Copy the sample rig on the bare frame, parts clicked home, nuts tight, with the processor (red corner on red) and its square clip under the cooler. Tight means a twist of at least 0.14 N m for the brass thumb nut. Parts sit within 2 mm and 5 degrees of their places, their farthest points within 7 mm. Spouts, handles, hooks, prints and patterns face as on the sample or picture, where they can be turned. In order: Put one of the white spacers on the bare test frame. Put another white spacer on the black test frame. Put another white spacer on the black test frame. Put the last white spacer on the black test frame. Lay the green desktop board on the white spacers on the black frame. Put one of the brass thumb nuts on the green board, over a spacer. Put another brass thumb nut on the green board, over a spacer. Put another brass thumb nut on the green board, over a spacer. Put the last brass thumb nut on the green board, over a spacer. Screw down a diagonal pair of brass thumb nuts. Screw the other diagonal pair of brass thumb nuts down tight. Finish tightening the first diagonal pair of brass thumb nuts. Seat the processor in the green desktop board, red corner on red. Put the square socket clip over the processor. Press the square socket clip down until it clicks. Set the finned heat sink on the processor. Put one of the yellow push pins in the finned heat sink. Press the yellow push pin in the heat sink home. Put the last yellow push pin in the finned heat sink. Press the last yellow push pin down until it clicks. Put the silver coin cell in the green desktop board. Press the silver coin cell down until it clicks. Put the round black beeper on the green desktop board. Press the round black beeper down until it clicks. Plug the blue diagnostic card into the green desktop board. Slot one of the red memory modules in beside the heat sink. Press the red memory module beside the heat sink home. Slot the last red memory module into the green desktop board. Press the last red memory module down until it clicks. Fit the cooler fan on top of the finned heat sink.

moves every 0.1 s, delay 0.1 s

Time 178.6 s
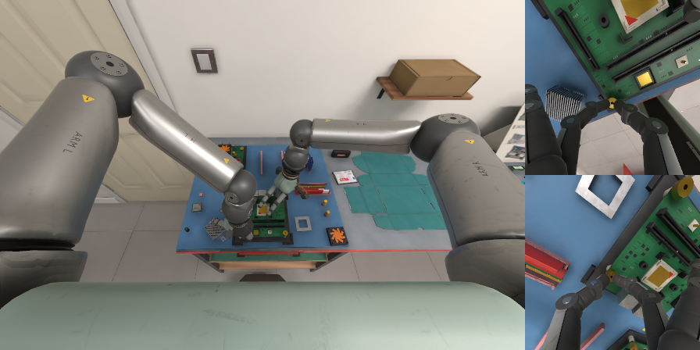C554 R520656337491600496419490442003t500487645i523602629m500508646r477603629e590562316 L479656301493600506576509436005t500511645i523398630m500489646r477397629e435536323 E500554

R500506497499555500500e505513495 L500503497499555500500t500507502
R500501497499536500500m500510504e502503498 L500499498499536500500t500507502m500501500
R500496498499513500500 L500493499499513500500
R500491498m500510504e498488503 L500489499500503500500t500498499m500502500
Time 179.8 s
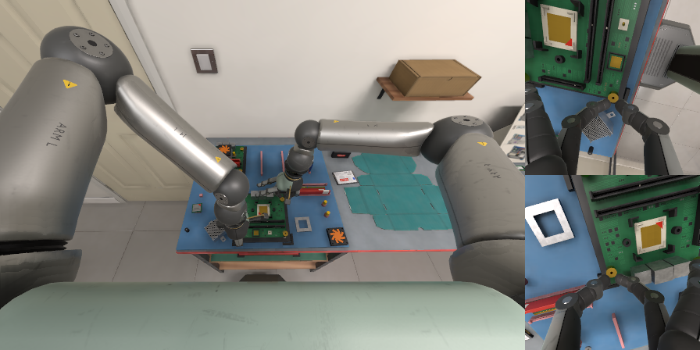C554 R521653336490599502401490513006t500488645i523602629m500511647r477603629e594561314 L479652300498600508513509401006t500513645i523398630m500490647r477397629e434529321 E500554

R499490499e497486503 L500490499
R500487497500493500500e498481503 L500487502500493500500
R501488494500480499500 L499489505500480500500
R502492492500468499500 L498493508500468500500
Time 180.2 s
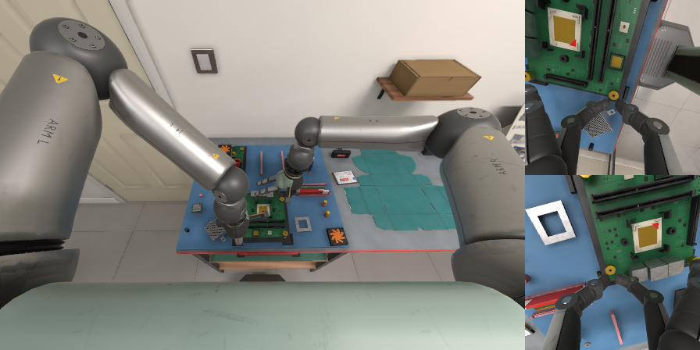C554 R520650336490599502401490509005t500488645i523602629m500511647r477603629e594556315 L479649300498600508516509402006t500513645i523398630m500489647r477397629e434526320 E500554

R502496492501461500500 L497496510501460500500
R504497492501456500500 L496497509501455500500e495501500
R505497493500455500500 L495497507500455500500
R506497494500455500500 L493497507500455501500
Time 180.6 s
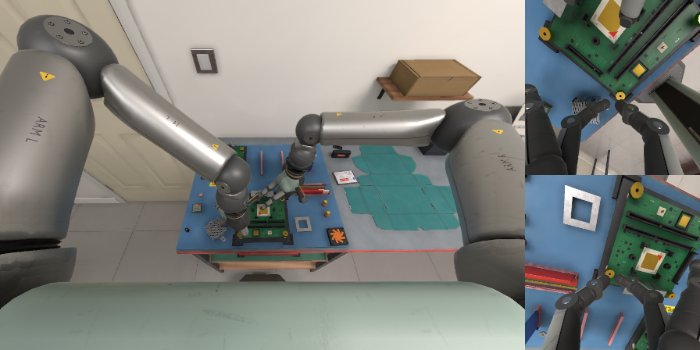C554 R522648332491600497411490456005t500488645i523602629m500511647r477603629e594552315 L478647304494600506566509426006t500513645i523398630m500489647r477397629e431526320 E500554

R506497495501454500500e494487502 L492498506501454501500
R506497495501454500500e493484503 L492497506501455500500
R506496495501455500500e493488502 L492496506501455500500
R506496494501456500500e493490502 L493497506500456501500e484504499
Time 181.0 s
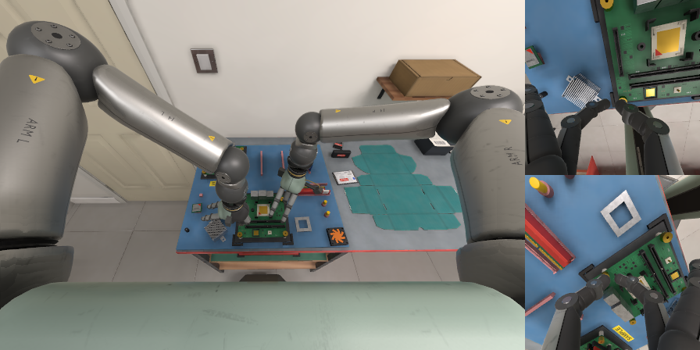C554 R525647330495600492459491409005t500488645i523602629m500511647r477603629e592546316 L475645308491600501598509484006t500513645i523398630m500489647r477397629e425528320 E500554

R506497493500455500500e492490503 L494498506500456501500e485505499
R505498493500455500500e491489503 L495498508501455500500e484505498
R504499491501455500500e492491502 L496499509500455500500
R501498490501456500500e492490502 L497498511500456500500
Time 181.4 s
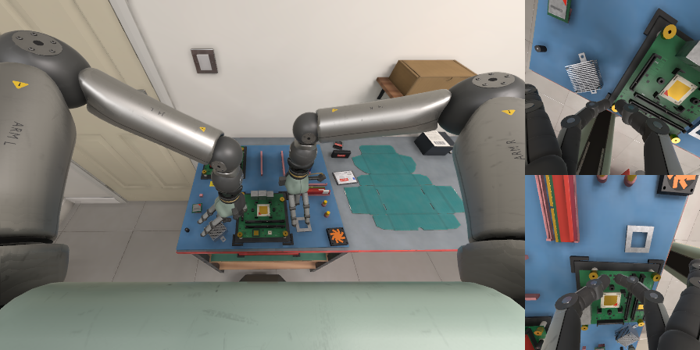C554 R527646328501600491525491404005t500488645i523602629m500511647r477603629e589542317 L472645311492600495586509549006t500513645i523398630m500489647r477397629e418530319 E500554

R500499488501456500500e490491503 L498499511500456501500
R499500487500455500500e490491503 L500500512500455501500
R497500486500454500500e489492503 L503501514501454500500
R496502484500455500500e488494503 L503502516501455500500
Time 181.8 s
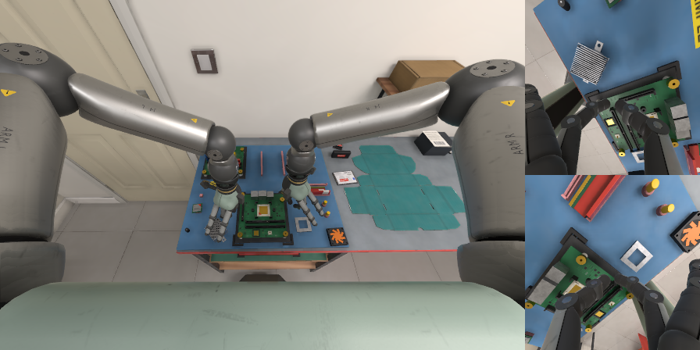C554 R528646324506600494579491440005t500488645i523602629m500511647r477603629e586537317 L472645316497600491537510592006t500513645i523398630m500489647r477397629e412534318 E500554

R494501483501455501500e491498503 L504501517500455500500
R494502482501455501500e492501503 L505502517500455500500
R494502480500454500500 L507503518500454501500
R494502481500456500500 L508502518500456501500
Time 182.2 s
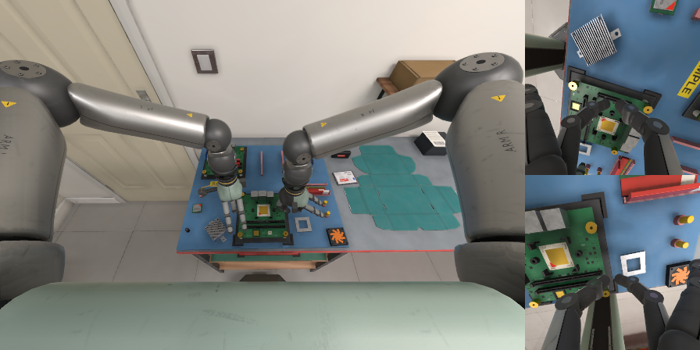C554 R526647317508600499600492503005t500488645i523602629m500511647r477603629e581536319 L474646324503599491471510595006t500513645i523398630m500489647r477397629e408539317 E500554

R493502481500455501500 L507502518501455500500
R493502482500456501500 L506502517501455500500
R494502482500455500500 L506502516500455500500
R495502483500455500500e490496501 L506502516500456500500e501510501
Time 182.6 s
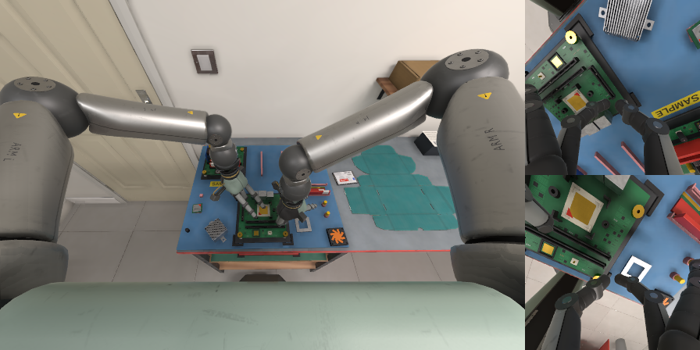C554 R523648309506600504576492564005t500488645i523602629m500511647r477603629e577536320 L477647332508600494418510556006t500513645i523398630m500489647r477397629e407545317 E500554

R496502484500456500500 L504502515501457500500e501507501
R498504485500464500500 L503504513501463500500
R500506486500474501500 L502507512500473500500
R500509489500485501500 L501509509500485500500
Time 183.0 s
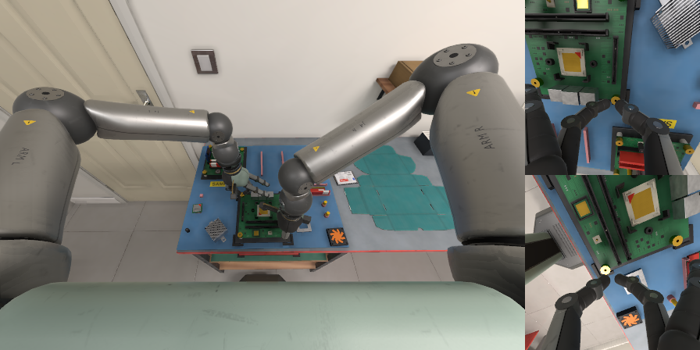C554 R521650303503600507524492597005t500488645i523602629m500511647r477603629e572535321 L479649339510599500401510497006t500513645i523398630m500489647r477397629e407549318 E500554

R500510495500494500500 L501509505501494500500
R500508498 L500508500
hold
hold
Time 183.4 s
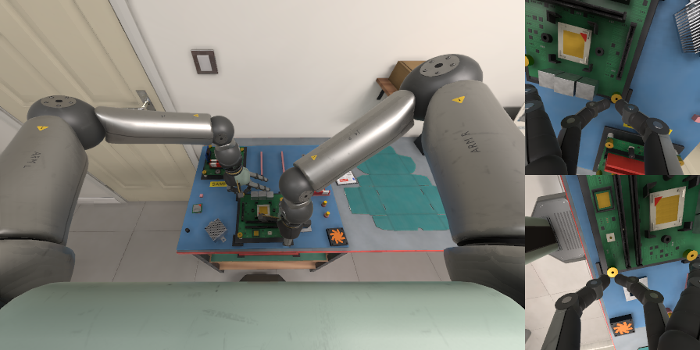C554 R521654300502600507510492599005t500488645i523602629m500511647r477603629e571538321 L479653342510599502402510484006t500513645i523398630m500489647r477397629e408552318 E500554

hold
hold
hold
R500504500 L498503499
R500509501 L496507498
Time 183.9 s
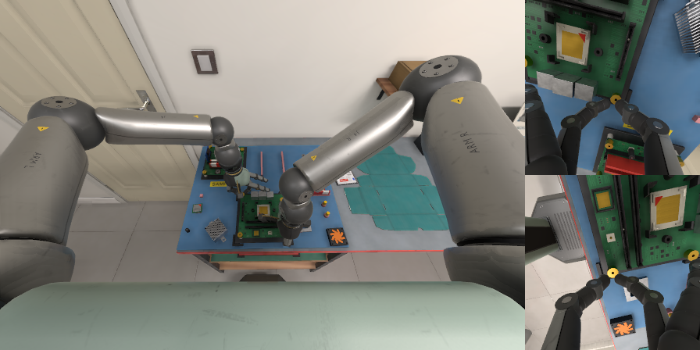C554 R521654300502600507510493599005t500488645i523602629m500511647r477603629e571538321 L479653342510599502402510484006t500513645i523398630m500489647r477397629e408552318 E500554

R500511500 L497509498
R500509499 L499508499
R500506499 L500506498
R500505498500504500500 L501503498500504500500
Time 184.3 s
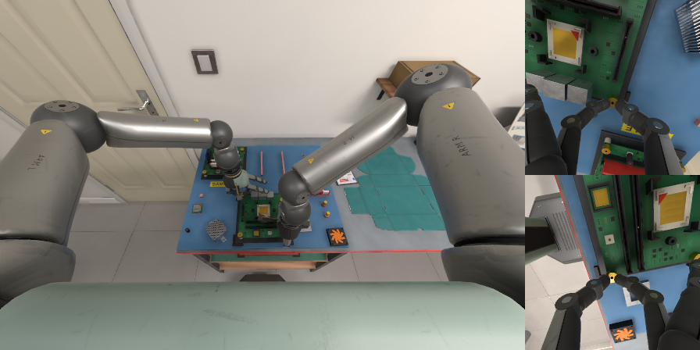C554 R521657301502600508510492599005t500488644i523602629m500510646r477603629e571541322 L478657342510599502402510484006t500513645i523398630m500489647r477397629e408554318 E500554

R500505498499524500500m500499500 L500503499499524500500
R500505499499545500500t500505498i500498502m500492497r500499501 L499503499499545500500e510490505
R500505499499555500500t500510496i500495504m500484493r500496504 L499503499500555500500t500499500m500501500
R500505499499559500500t500515493i500494505m500476488r500493506e499513501 L500503500500559500500
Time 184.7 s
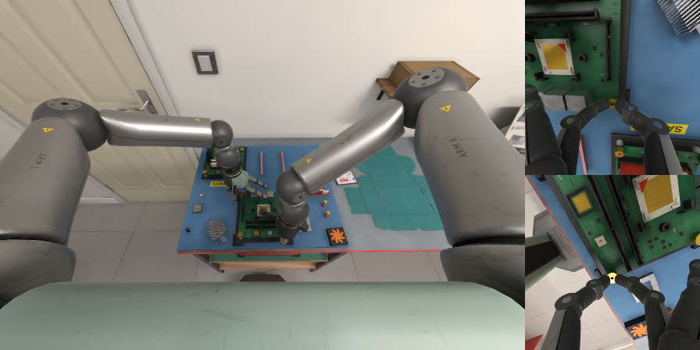C554 R521657302504600507542492590005t500488644i523602629m500511646r477602629e571543322 L478656342510599499402510517006t500512645i523398630m500489646r477397629e409552319 E500554

R500505499499558500500t500518491i500494505m500470484r500493506e503511500 L500503500499558500500
R499505498499559500500i500494505r500494505e505513500 L500503500499559500500m500501501
R499504498499558500500i500493505r500493505 L500502499499559500500
R499504498499559500500i500493504m500471484r500494504 L501503500499559500500
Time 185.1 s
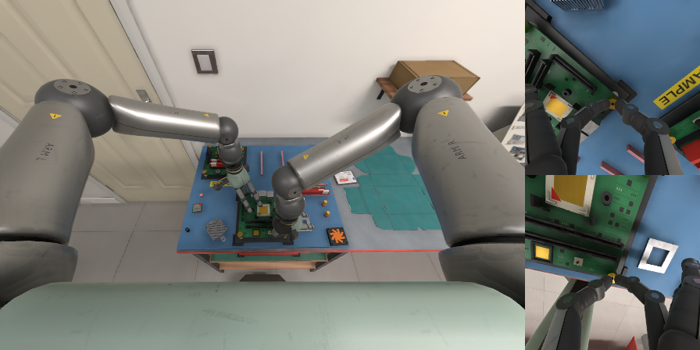C554 R521657302508600501596492527002t500491643i523596635m500510645r477596635e572547322 L477657343505599492449510585006t500512645i523398630m500489646r477397629e417546321 E500554

R499504498500559500500i500493504 L501503499500558499500
R499504498500559500500t500515493i500493504m500472485r500495503 L501503499500559499500e519494502
R499504499499559500500i500493504r500495503e517513496 L501503499500560500500e516500502
R499504499499559501500i500494503r500494503e518510495 L501503499499559500500
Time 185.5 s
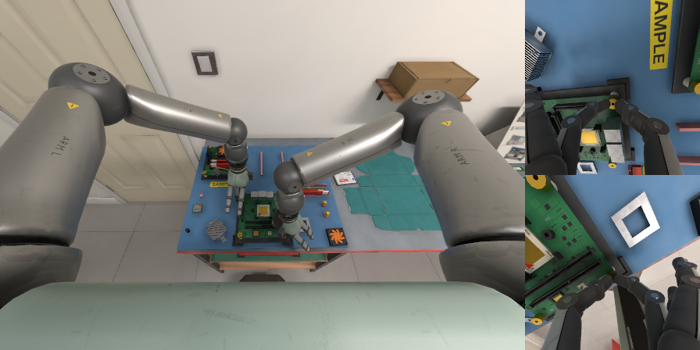C554 R521657302506600495583492445002t500491643i523587640m500510645r477589640e578552321 L477656343497600491531510595005t500512645i523398630m500489647r477397629e426540323 E500554

R499504499500558501500t500514493i500494503 L501503499499557500500e513500502
R499504499500558500500i500495503m500473486r500496502 L501503498500558500500
R499504499499557500500t500513494m500474487r500496502 L500503498500558500500e505501501
R499504499499558500500i500497502m500475487r500495502 L500503497499559500500
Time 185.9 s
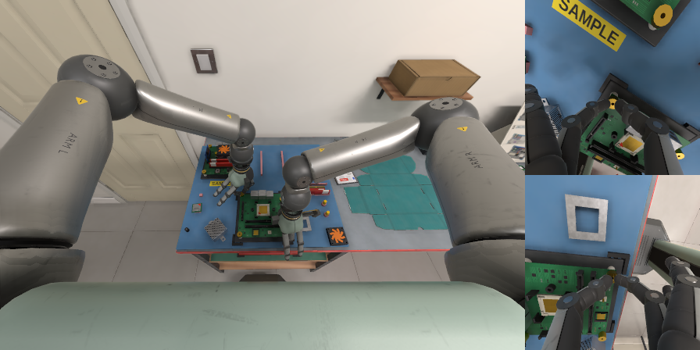C554 R521657302500600492512493401001t500491643i523580644m500510645r477583643e585555319 L478656344491599496592510537005t500512645i523398630m500489647r477397629e431537323 E500554

R499504499499558500500t500512494m500476488 L500503497499558500500e498501500
R499504499500559500500m500477488r500497501 L500503497499559500500e496503500
R499504499500559500500t500511495m500478489 L499503497499558499500e490501499
R499503500499555500500t500510495 L499502497499554499500
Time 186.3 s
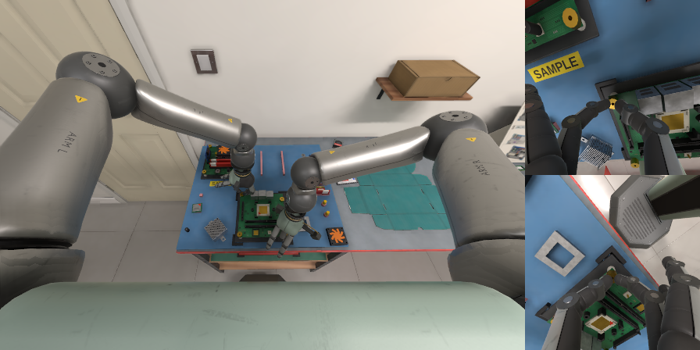C554 R521657301494600495433492426001t500491643i523578645m500510646r477578645e591560316 L478656344490599505588511454005t500512645i523398630m500490647r477397629e431537323 E500554

R499499500499535500500 L499498498500535500500
R499495500500513500500m500479490 L499494498
R499494500 L499494499500502500500m500500499
Rt500509496m500481491
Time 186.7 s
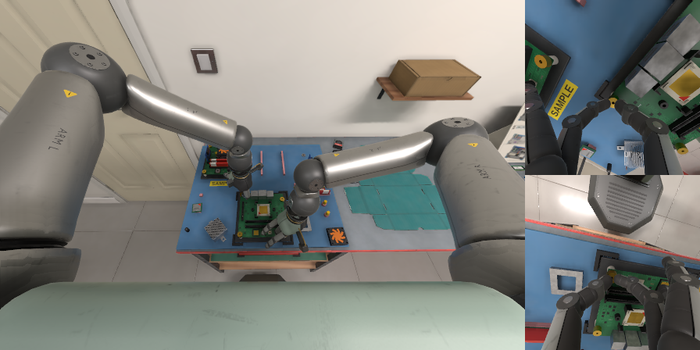C554 R521656301492600498405492470001t500491643i523578645m500510646r477578645e593562314 L478655343494599509554511416005t500512645i523398630m500490647r477397629e429534322 E500554

Rt500507497m500485492 L500498498
R500498499t500496502i500525484m500506502r500525484
Rr500520488
Ri500519487m500505502r500518489
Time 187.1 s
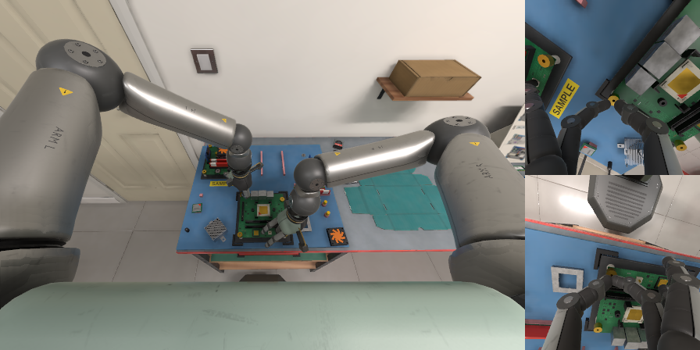C554 R521655301492600499405492470000t500491643i523582644m500505644r477582643e593561314 L478654343494599509554510416004t500512645i523398630m500490646r477397629e429533322 E500554

R499500499500496500500i500507494r500509493 L500500499500496500500
R499500499500476500500i500503497e498495502 L500500499500476500500
R500500499501455500500 L501500499500455500500
R500500499501445500500 L500500500500446500500
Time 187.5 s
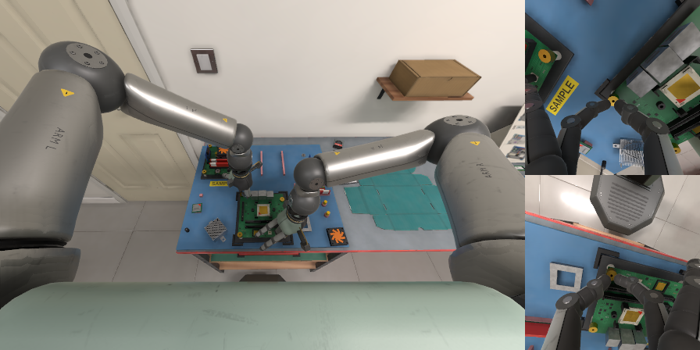C554 R520655301492600497411492456004t500488644i523601630m500510646r477602630e593560315 L479654343493599507566510426004t500512645i523398630m500490646r477397629e429534322 E500554

R499500499500443500500e491492505 L499500500500443501500
R499499499500443500500 L498500499501442501500
R499499499501443500500e486488507 L498499499501443501500
R499500498501442500500 L498499499501442500500
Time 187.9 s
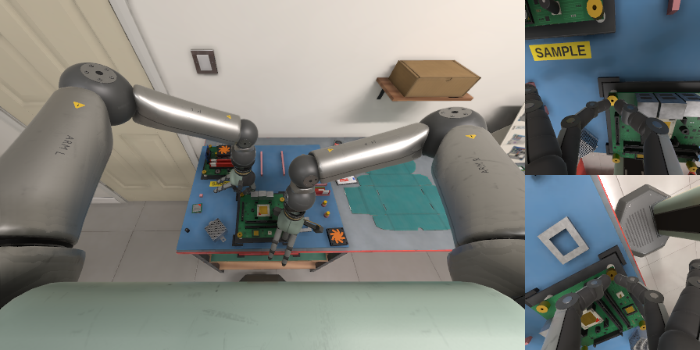C554 R521656301497600492472492404004t500488644i523603629m500510646r477602629e589557317 L478655343490599500599510499004t500512645i523398630m500490646r477397629e428542323 E500554

R499499499501443500500 L498499499501443500500
R499500499500442500500 L498500498500443500500
R499500499500441500500 L498500498500442500500
R499500498500442500500e483488505 L498500498500442501500e490503498
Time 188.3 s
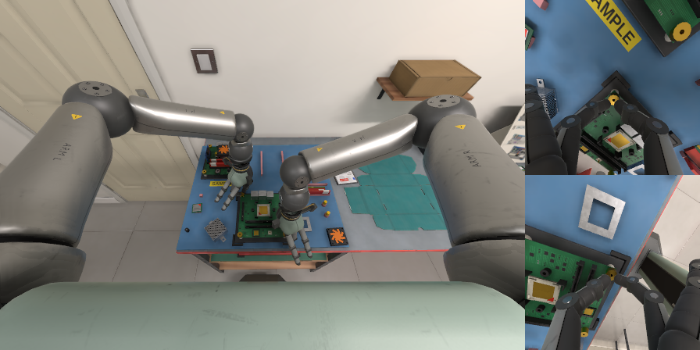C554 R521655301503600493555492417004t500488644i523603629m500510646r477602629e582553319 L478654342494599492566510575004t500512645i523398630m500490646r477397629e423549322 E500554

R499499498501442501500 L499500498500442501500
R500499498501443501500 L500498498501443500500
R500499498501443500500 L500499497501443500500e483509496
R500500498501443500500e488490502 L500500497500443501500e486505495
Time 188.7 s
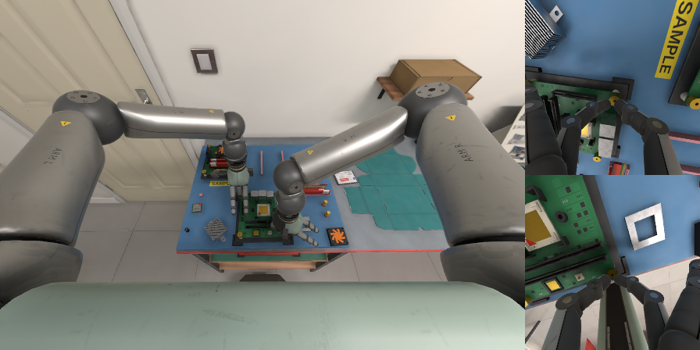C554 R520655301507600498599493488004t500488644i523603629m500510646r477602629e575548321 L478654342502599490486510598004t500512645i523398630m500490646r477397629e416552320 E500554

R500500498500443500500 L501499498500443500500
R500499499500443500500 L501499498500443500500e485512494
R501499498500443500500 L501500497500443500500
R501499499500443501500 L502500498500443501500
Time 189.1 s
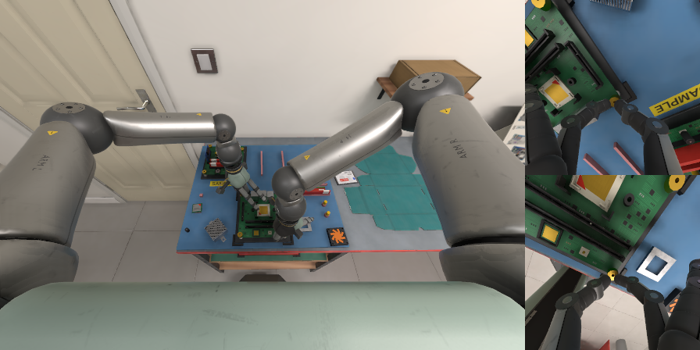C554 R520655301507600504574492567004t500488644i523603629m500510646r477602629e571544322 L478654341509599495416510554004t500512645i523398630m500490646r477397629e409556318 E500554

R501500499500446501500e504493498 L501500498500446501500
R501504499501467500500 L501503498501467500500
R500507499501488500500 L501506499501488500500
R500506499 L500507499
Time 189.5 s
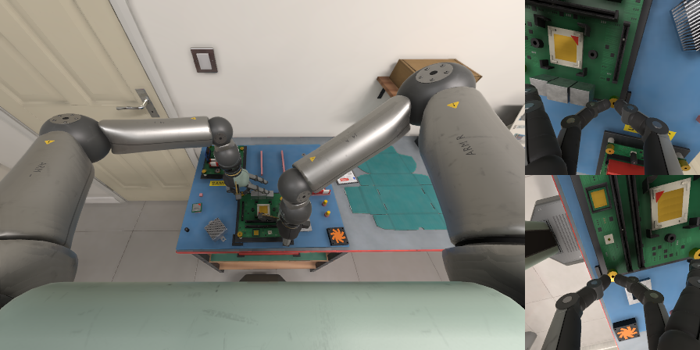C554 R520655301502600508512492599004t500488644i523603629m500510646r477602629e572541322 L478654341510599502402510486004t500512645i523398630m500490646r477397629e406561316 E500554

R500506498499504500500 L500504499500504500500t500501500
R500506498499525500500m500501502 L500504500499525500500e504495502
R500506498499546500500t500499501 L500503501499546500500t500502501e507488504
R500506499499557501500m500501503 L500503501500557499500t500503502
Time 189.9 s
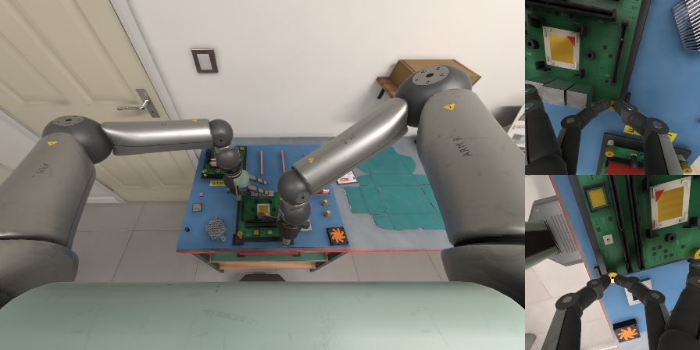C554 R521656302503600508523491597004t500488644i523603629m500510645r477602629e571542322 L478656342510600501401510497003t500510644i523398630m500490646r477397629e407561317 E500554

R500506498498560501500 L501503501499559499500t500503502
R500506498498559500500 L502503501499558499500
R500506498498560500500m500502504 L502503501499560499500t500503502e521485508
R500506498499560500500 L502503500499560499500t500503502
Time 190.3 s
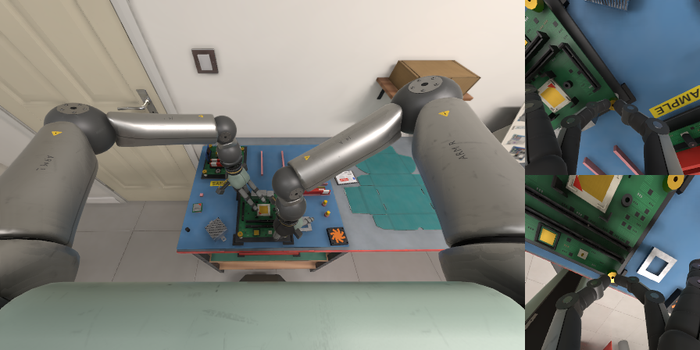C554 R521656302507600503587492548004t500488645i523603629m500510645r477602629e572546323 L478656342507600493431510572004t500511644i523398630m500490646r477397629e412556320 E500554

R500506498499560501500 L503503500499560499500
R501507498499560501500e516513497 L503503499499560499500t500504502
R500507497499560501500m500503503 L503503499499560500500
R500507498499558500500 L502503498499558500500
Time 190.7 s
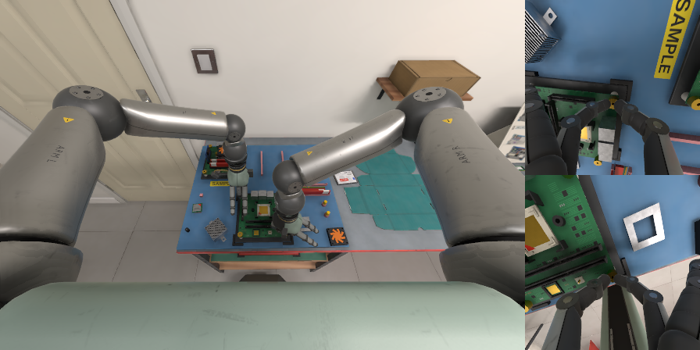C554 R521656302507600497593492464004t500488645i523603629m500509646r477602629e577550321 L477656343499600490511510599004t500511644i523398630m500490646r477397629e420548322 E500554

R499507498499559501500m500505504 L502503498499559499500t500504503
R499506498499559501500 L502503498499559499500
R500506498499559501500 L502503498499559500500
R499506498499559500500m500506504e516514493 L501503497499559500500
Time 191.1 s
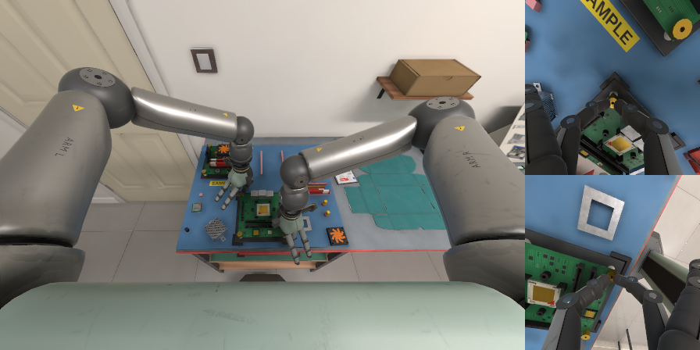C554 R521656302502600492534492406003t500487645i523603629m500508646r477602629e584555319 L478655343492600494582510557004t500511645i523398630m500489646r477397629e428542323 E500554

R499506498500560500500m500507504e515513493 L501503497499560500500t500506502m500501500
R499506499500560500500t500501499e514513493 L500503497499559500500e504495500
R500506499500560500500m500509504e512514493 L500503497499560500500m500502500e497500500
R499506499499559500500e509513494 L500503498499559500500t500506502
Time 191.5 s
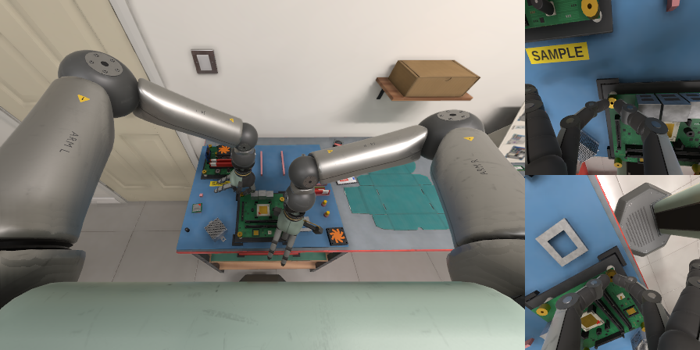C554 R520657301495600494450492414003t500487645i523603629m500508646r477602629e590559316 L478656343490599503596510475005t500511645i523398630m500488647r477397629e432537323 E500554

R499505499499556500500m500510504e506513495 L500502498499556500500
R500501499500536500500m500511504e502502499 L500498498500535500500
R500497499t500502500 L500493498500513500500
R499496499500503500500t500501500m500511504 Lm500502500
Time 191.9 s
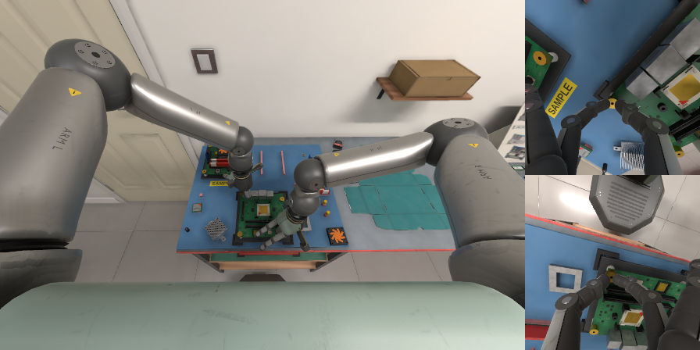C554 R521656301492600499406492467003t500487645i523603629m500509647r477602629e593561315 L479656343493599509556511418007t500514646i523398630m500489647r477397629e431532322 E500554

Rm500500499 Lt500498499m500501500
Rm500495497 Lt500496498m500499500
Rm500493497 L500498499m500499500
hold
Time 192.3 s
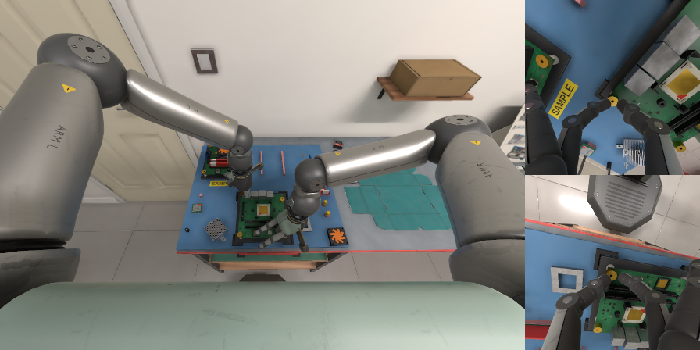C554 R521655301492600499405492470009t500488645i523603629m500515648r477602629e593560314 L479654342494599509554511416007t500515646i523398630m500490647r477397629e431531321 E500554

hold
R500501499500476500500e497496501 L499500500500476500500
R500501499501452500500 L499500501500453500500
R500500500501443500500 L499500501500443500500
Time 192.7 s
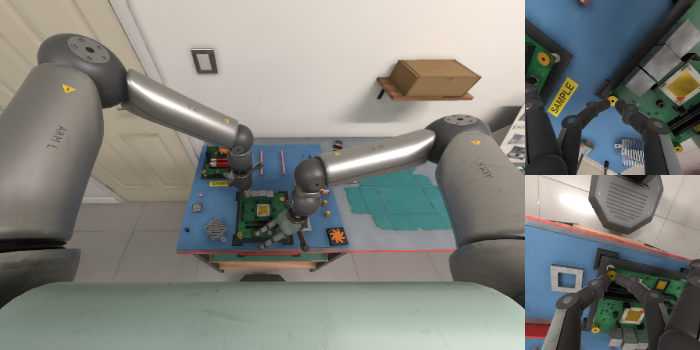C554 R521656301492600498410492458005t500488645i523603629m500511647r477602629e593560315 L479654342493599508564511424006t500513645i523398630m500490647r477397629e431532322 E500554

R499500500500443500500e489489506 L499500500501443500500
R499500499500443500500 L498500499501442501500
R498500499501443500500 L498500499500442500500
R499500499501442500500 L498500499500442500500
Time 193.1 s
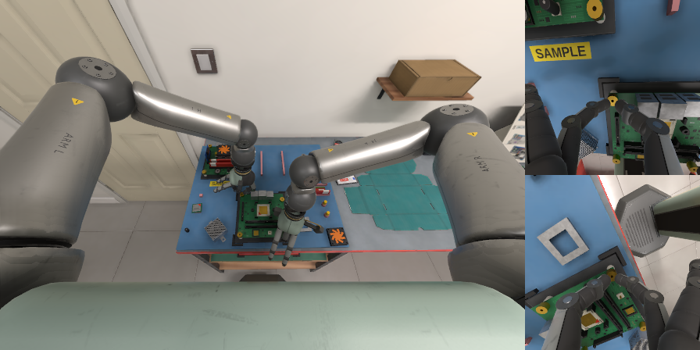C554 R521656301496600493472492404005t500488645i523603629m500511647r477602629e589556317 L478654343490599500599510499006t500513645i523398630m500489647r477397629e429540322 E500554

R499499499501441500500 L498499499501442501500
R499499499500442500500e482487506 L498499498501443501500
R499500499500443500500 L498500498500443500500
R499500498501443500500 L499500498500443500500e486511497
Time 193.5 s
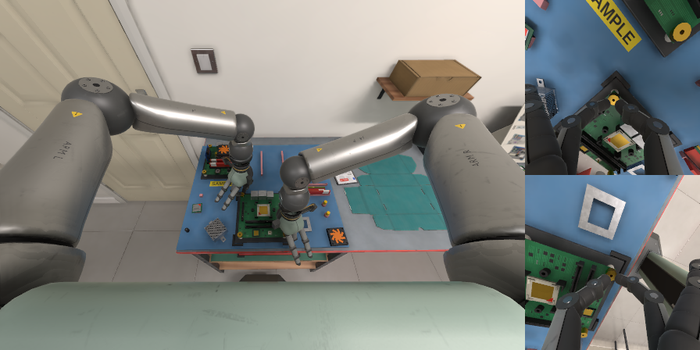C554 R521656301503600493555492417005t500488645i523603629m500511647r477602629e581552320 L478654342493599492565510575006t500513645i523398630m500489647r477397629e423547322 E500554

R499500498501442501500 L499500498500442501500e489503498
R500499498500442501500 L500499498501443501500
R500499498500444500500 L500499497501444500500
R500500498501442500500 L500500497500442500500
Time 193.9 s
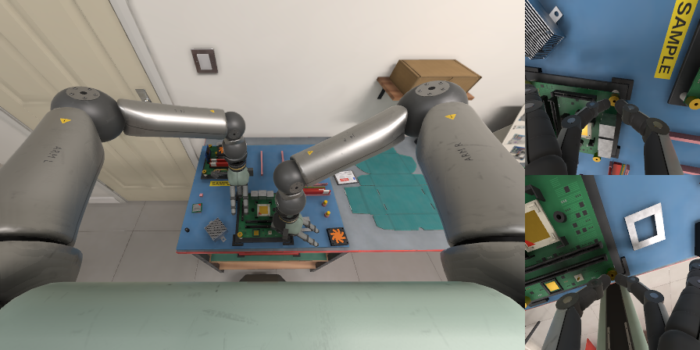C554 R521656301507600498599493487005t500488645i523603629m500511647r477602629e575547321 L478654342501599490487510599006t500513645i523398630m500489647r477397629e417550321 E500554

R500500498501442500500e492489501 L500500497500442500500e483514493
R500499499501442500500 L500500498500442501500
R501499498500442500500 L501499498500442501500
R501500498500442501500 L502499498500442501500
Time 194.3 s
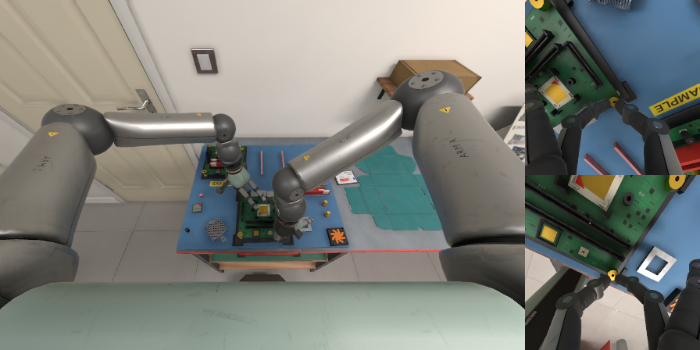C554 R521656301507600504574492567005t500488645i523603629m500511647r477602629e571543322 L478654342509599495417510554006t500513645i523398630m500489647r477397629e409557318 E500554

R501500499500447501500 L502500498501447500500
R501504499500465500500 L502504498501465500500e498508498
R500507499 L500507499
R499507498 L500506500
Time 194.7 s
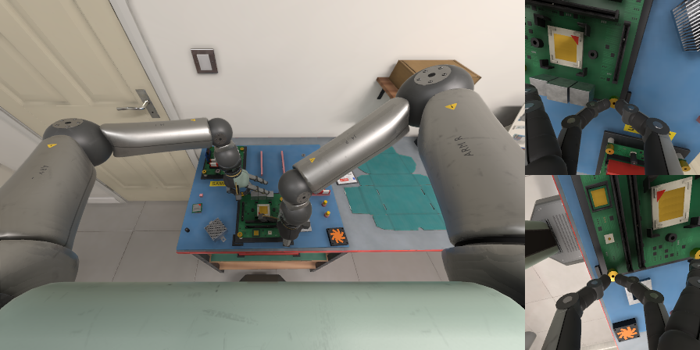C554 R521656301502600508511492599004t500488645i523603629m500510646r477602629e572542322 L478655341510599502402510485006t500513645i523398630m500489647r477397629e406563316 E500554

R500507498500504500500t500499500e497504501 L500504500500504500500
R499507498499524501500e496507501 L500504500499524500500
R499507498498546501500 L500503500499546499500t500501501
R499507498498556500500m500501503 L500503501500556499500t500502502
